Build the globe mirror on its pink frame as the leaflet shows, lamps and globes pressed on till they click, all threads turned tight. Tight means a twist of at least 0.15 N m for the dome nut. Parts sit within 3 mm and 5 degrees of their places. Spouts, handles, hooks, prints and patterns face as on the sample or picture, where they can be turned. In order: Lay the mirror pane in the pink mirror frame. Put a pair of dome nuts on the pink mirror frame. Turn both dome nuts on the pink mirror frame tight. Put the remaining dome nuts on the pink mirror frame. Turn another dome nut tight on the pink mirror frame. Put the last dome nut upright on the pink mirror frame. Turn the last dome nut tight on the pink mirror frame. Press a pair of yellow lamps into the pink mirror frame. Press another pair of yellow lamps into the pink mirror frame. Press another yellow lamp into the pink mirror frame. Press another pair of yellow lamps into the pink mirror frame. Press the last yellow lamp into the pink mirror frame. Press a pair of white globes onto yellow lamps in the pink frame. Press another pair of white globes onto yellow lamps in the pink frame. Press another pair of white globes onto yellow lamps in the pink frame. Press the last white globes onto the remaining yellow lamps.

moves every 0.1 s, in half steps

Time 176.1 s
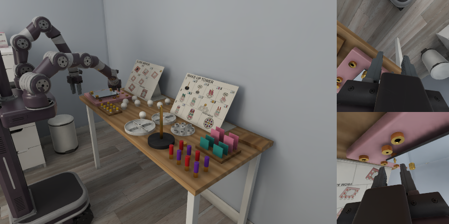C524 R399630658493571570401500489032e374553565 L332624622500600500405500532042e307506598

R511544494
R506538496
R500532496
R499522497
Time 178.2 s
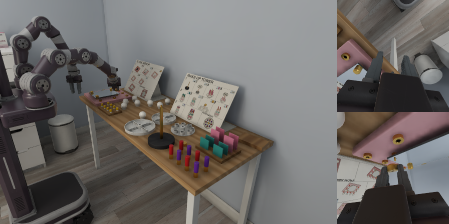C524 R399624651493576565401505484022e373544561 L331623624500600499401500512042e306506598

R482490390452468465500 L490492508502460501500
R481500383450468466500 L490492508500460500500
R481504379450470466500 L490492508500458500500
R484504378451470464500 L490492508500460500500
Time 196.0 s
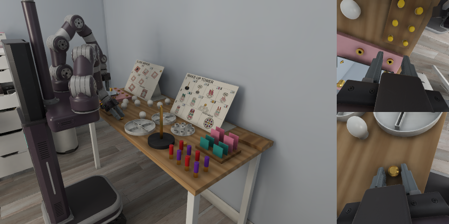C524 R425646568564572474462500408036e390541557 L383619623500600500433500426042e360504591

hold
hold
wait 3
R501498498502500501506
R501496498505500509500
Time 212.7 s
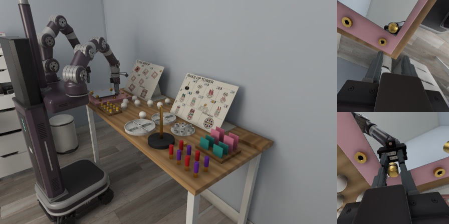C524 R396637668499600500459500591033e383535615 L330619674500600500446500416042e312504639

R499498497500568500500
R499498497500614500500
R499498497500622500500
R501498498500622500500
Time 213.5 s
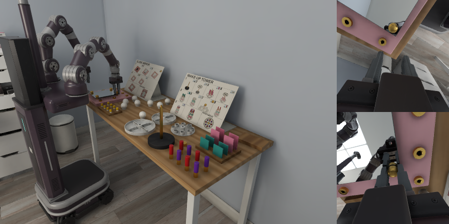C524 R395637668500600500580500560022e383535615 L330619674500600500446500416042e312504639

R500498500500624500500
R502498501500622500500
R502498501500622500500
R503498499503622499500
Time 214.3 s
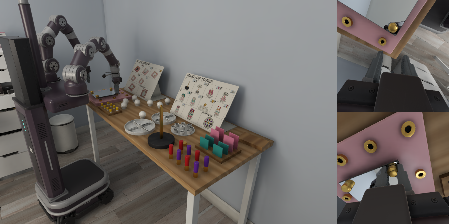C524 R395637668499600500530500405022e383535615 L330619674500600500446500416042e312504640

R503498499501624498500
R503498499500622500500
R504498498500622500500
R504498498500624500500
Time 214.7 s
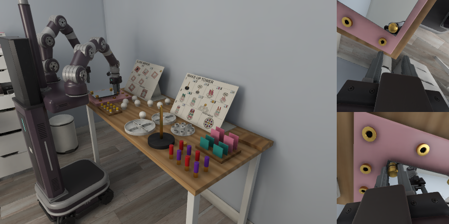C524 R395637668499600500445500417022e383535615 L330619674500600500446500416042e312504639

R504498498500624500500
R504496498500622500500
R502496497500614500500
R502496497500574500500
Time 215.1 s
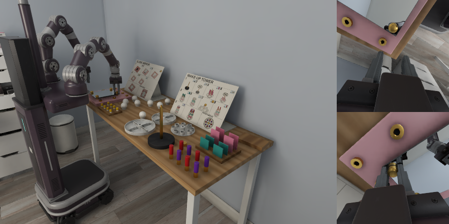C524 R395637668500600501401500490022e383535615 L330619674500600500446500416042e312504639

hold
R502496497500504500500
hold
R499498497
hold
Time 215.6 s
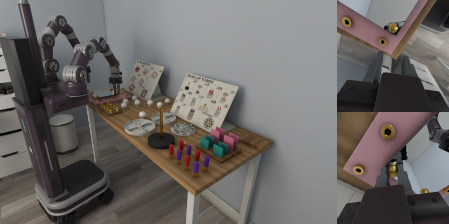C524 R395637668500600501400500502022e383535615 L330619674500600500446500416042e312503639

hold
hold
R502498497500450500511
R502496497500400500500
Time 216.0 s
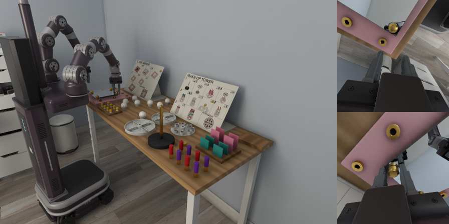C524 R396637668500600500402500479033e383535615 L330619674500600500446500416042e312504639

R502496497500378500500
R501498498500378500500
R499498497500378500500
R499498497500376500500
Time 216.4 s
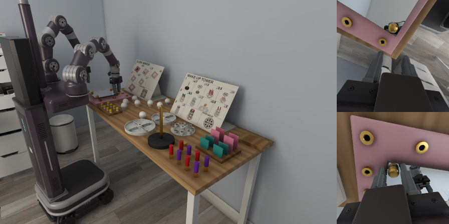C524 R396637668500600500455500411033e383535615 L330619674500600500446500416042e312504639

R499498497500376500500
R501498498500376500500
R501498498502378501500
R499498497502378501500
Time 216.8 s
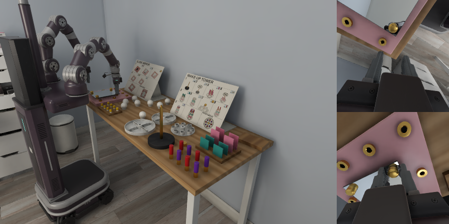C524 R396637668499600500542501409033e383535615 L330619674500600500446500416042e312504639

R499498497500376500500
R498498499500376500500
R500498500500376500500
R501498498501378498500
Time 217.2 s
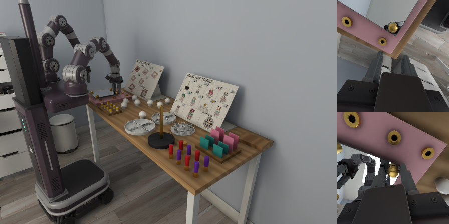C524 R396637668500600500597500477033e383536615 L330619674500600500446500416042e312504639

R501498496501378498500
R499498497500378500500
R499498497500376500500
R501498498500376500500
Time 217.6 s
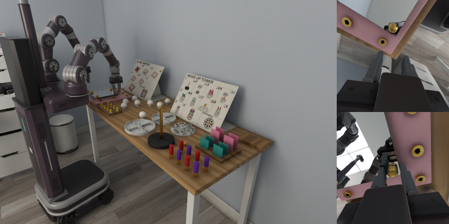C524 R396637668500600500586500552033e383535615 L330619674500600500446500416042e312504639

R499498497500376500500
R499498497500376500500
R499498497502378501500
R501498498502378501500
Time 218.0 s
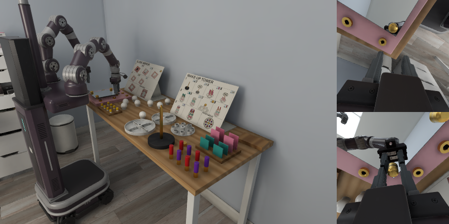C524 R396637668499600500502500600033e383535615 L330619674500600500446500416042e312504639

R501498498501378498500
R499500497501394498467
R499498497500476500500
R499498497500566500500
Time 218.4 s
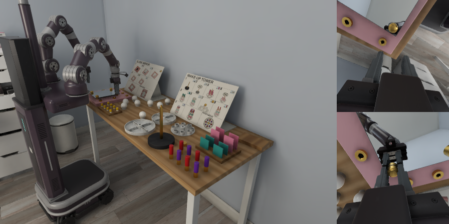C524 R396637668500600500460500592023e383536615 L330619674500600500446500416042e312504639

R501498498500614500500
R501498498500624500500
R501498498500624500500
R501498498500624500500
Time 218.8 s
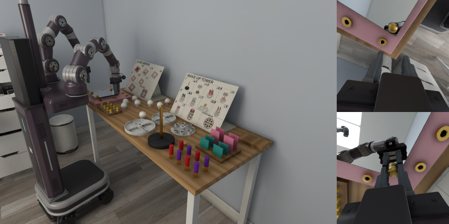C524 R396637668500600500546500589023e383536615 L330619674500600500446500416042e312504639

R501498498500622500500
R500498500500624500500
R500498500500624500500
R500498500500624500500
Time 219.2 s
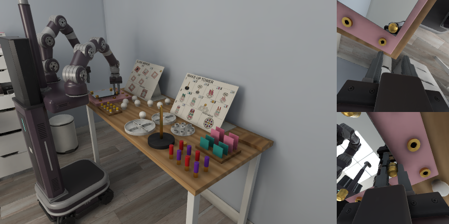C524 R395637668500600500598500518023e383536615 L330619674500600500446500416042e312504639

R502498501500622500500
R502498501502622501500
R503498499502622501500
R503496499500624500500
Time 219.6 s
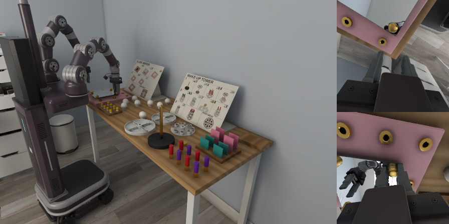C524 R395637668500600500583500444023e383536615 L330619674500600500446500416042e312504639

R503496499500624500500
R503496499501624498500
R503496499501624498500
R503496499501624498500
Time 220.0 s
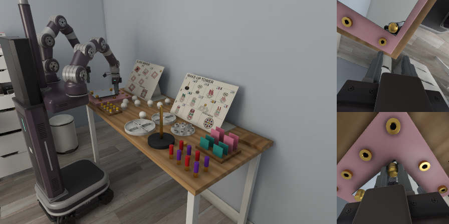C524 R395637668499600500497500400023e383536615 L330619674500600500446500416042e312504639

R504496498500624500500
R504496498500624500500
R504496498498622499500
R504496498498622499500
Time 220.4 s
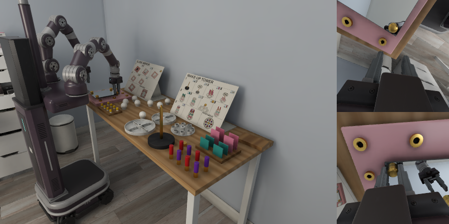C524 R395637668499600500427500431023e383536615 L330619674500600500446500416042e312504639

R504496498498624499500
R502496497500614500500
R502496497501572498500
R502496497501528498500
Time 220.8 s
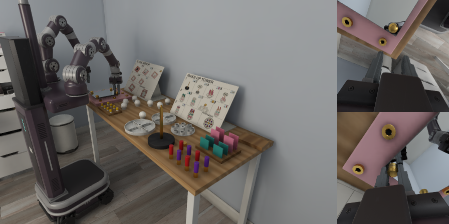C524 R395637668499600500400499500023e383536615 L330619674500600500446500416042e312504639

hold
hold
R502496497500450500510
R502496497500400500500
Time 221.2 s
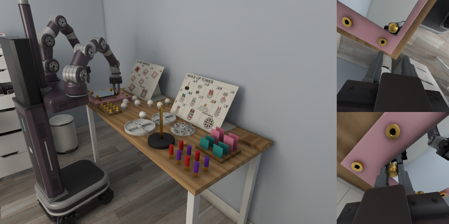C524 R395637668499600501401499490024e383536615 L330619674500600500446500416042e312503639

R502496497501378498500
R501498498501376498500
R499500497500376500500
R499498497500378500500
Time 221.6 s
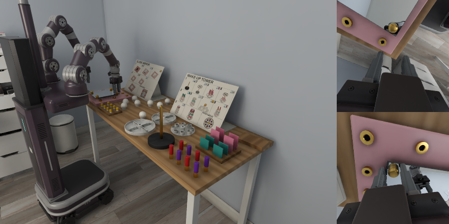C524 R396637668499600500455500411033e383536615 L330619674500600500446500416042e312504639

R499498497500378500500
R499498497500376500500
R501498498500376500500
R501498498500378500500
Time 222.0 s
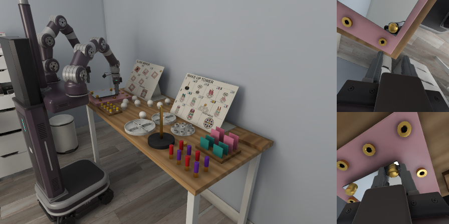C524 R396637668500600500532500405033e383536615 L330619674500600500446500416042e312504639

R499498497500378500500
R498498499502376501500
R500498500502376501500
R501498498501378498500
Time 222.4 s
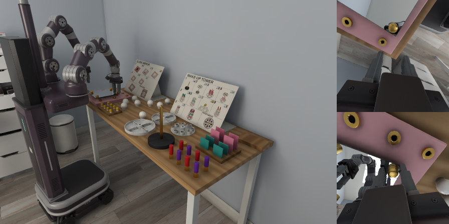C524 R396637668499600500597501476033e383536615 L330619674500600500446500416042e312504639

R499498497501376498500
R499498497500376500500
R499498497500376500500
R501498498500378500500
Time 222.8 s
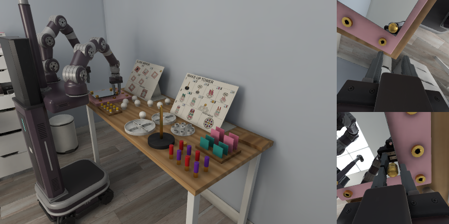C524 R396637668500600500579500561033e383536615 L330619674500600500446500416042e312504639

R501498498500378500500
R499498497500378500500
R499498497503378499500
R499498497503376499500
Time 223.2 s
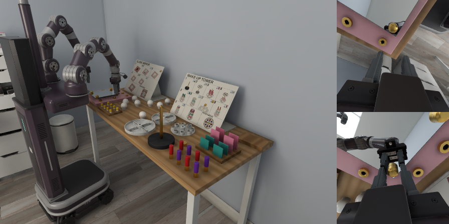C524 R396637668500600500513500599033e383536615 L330619674500600500446500416042e312504639

R501498498500376500500
R501498498500392500467
R499498497500476500500
R499498497500568500500
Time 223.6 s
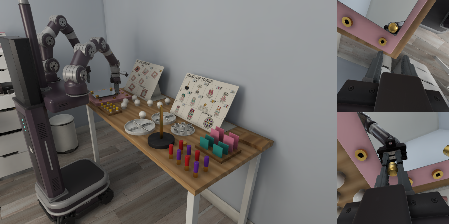C524 R396637668500600500453500588023e383536615 L330619674500600500446500416042e312504639

R499498497500614500500
R499498497500624500500
R499498497500624500500
R498498499500622500500
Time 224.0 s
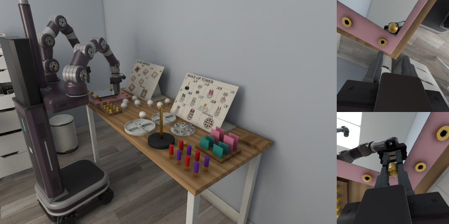C524 R396637668500600500547500588023e383536615 L330619674500600500446500416042e312504639

R500498500500622500500
R500498500500622500500
R500498500500622500500
R500498500500624500500
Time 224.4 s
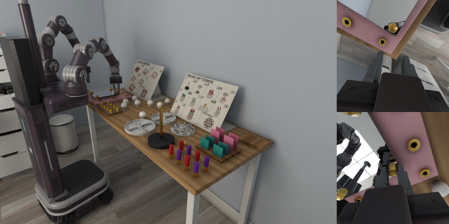C524 R395637668500600500598500519023e383536615 L330619674500600500446500416042e312504639

R502498501500624500500
R502498501500622500500
R502498501500622500500
R502498501503624499500
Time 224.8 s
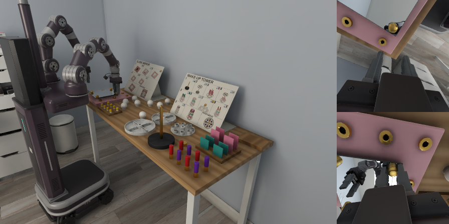C524 R395637668499600499576500435023e383536615 L330619674500600500446500416042e312504640

R504498501501622498500
R504498501501624498500
R504498501500624500500
R504498501501622498500
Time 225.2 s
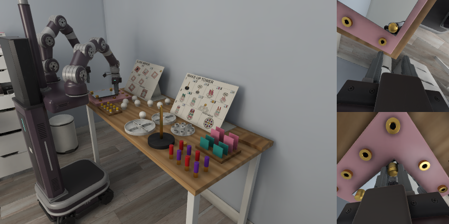C524 R395637668499600500496500400023e383536615 L330619674500600500446500416042e312504640

R506498499501622498500
R504498498501622498500
R501498498500624500500
R499498497500484500500
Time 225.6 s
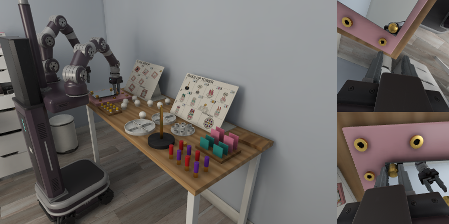C524 R396637668499600500427499432024e383536615 L330619674500600500446500416042e312504639

hold
hold
hold
hold
R501498498500528500500
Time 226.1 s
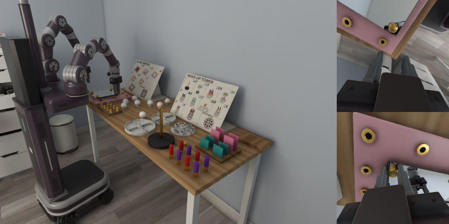C524 R396637668500600500451500413022e383536615 L330619674500600500446500416042e312504639

R499498497500556500500
R499498497500570500500
R501498498500572500500
R501498498500572500500
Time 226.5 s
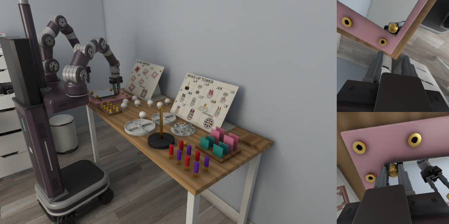C524 R395637668499600500423499436023e383536615 L330619674500600500446500416042e312504639

R500498500500566500500
R500498500501542498500
hold
hold
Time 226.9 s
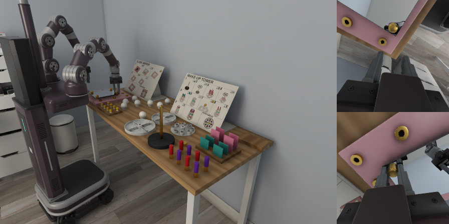C524 R395637668500600500405500469022e383536615 L330619674500600500446500416042e312504639

hold
R501498498500502500520
hold
hold
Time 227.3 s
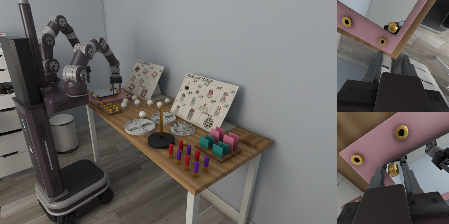C524 R396637668500600500405500470042e383536615 L330619674500600500446500416042e312504639

hold
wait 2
R499486497 L509498490500496500494
R501466496 L528498476500488500500
R502448482500500500494 L550498459500480500500
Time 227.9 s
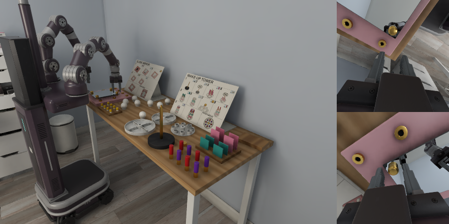C524 R395634668500600500405500470042e382534614 L332619672500600500449500414036e314503638

R505438460500498500500 L569498445500470500500
R509450433 L582498435500464500500
R510472410500498500500 L587498431500462500500
R510490399500496500500 L589498429498462499500
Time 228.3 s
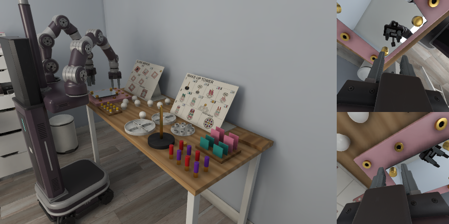C524 R397625658500600501405500469036e382522604 L346619662499600501468500405036e321504633

R512498397 L589498429499462497500
R511500399 L585500434499464497500
R509500405497498501500 L575504442498468499500
R509500419497496501500 L556512456497476498500
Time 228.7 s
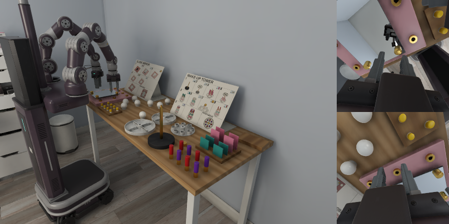C524 R399624635500600501406500467036e383513593 L366620647499600501497501400036e330506628

R506500441 L531524475499488497500
R503500463 L511526491499496497500
R500500483
L498502499
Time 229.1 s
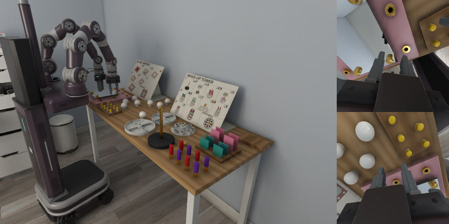C524 R400624627500600500406500466036e384511588 L370624644500600500502500400036e335509628

hold
hold
B500500496
B498499483
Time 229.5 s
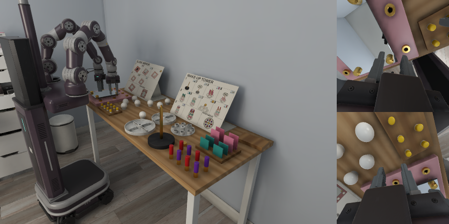C524 R400624626500600500406500466036e384511588 L370624644500600500502500400036e335508628

B496499466
B494499450
B493499439
B493498434
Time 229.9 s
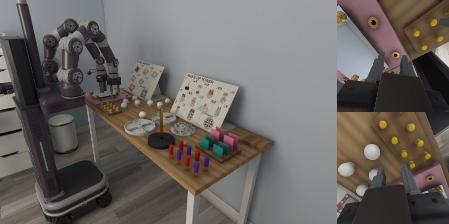C524 R406624614500600500402500479036e385511578 L379624635500600500489500401036e342508623

B493498437
B494498445
B495499458
B497499475
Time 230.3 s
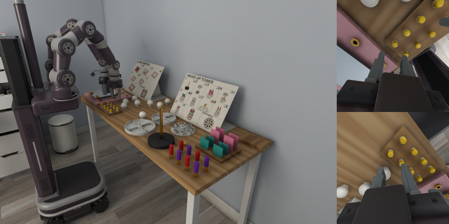C524 R411624597499600500400499495036e384511565 L388624623500600500473500404036e349508617

hold
hold
hold
hold
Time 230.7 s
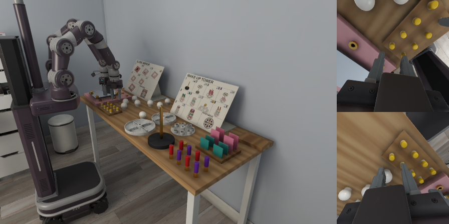C524 R411624596500600500400500497036e384511564 L388624622500600500471500404036e350508617

hold
R499520496 L498520499
R500540494500498500500 L498544499500498500500
R500548494 L499550502
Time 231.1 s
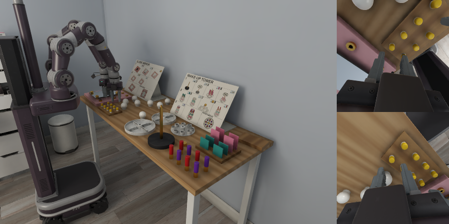C524 R411627595500600500400500496036e386514566 L388627622500600500471500404036e353511617

R500538494 L499540502
R499522496 L498522499
R499506498
hold
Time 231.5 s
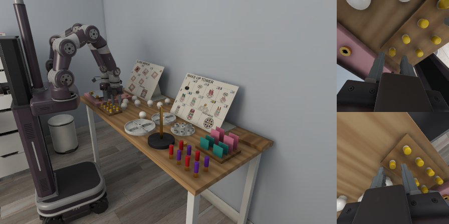C524 R412634594499600500400499496036e388517568 L388634622500600500472500404036e357515617

L498500499
R500502500 L500504500
R500522500 L501522502
R498542499 L501542502
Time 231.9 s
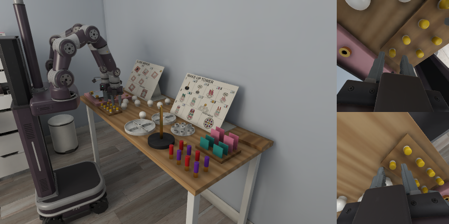C524 R412636594500600500400500496036e389518569 L388636622500600500472500404036e358516618

R498546499 L500546500
R498538499 L500536500
R499520498 L498520499
hold
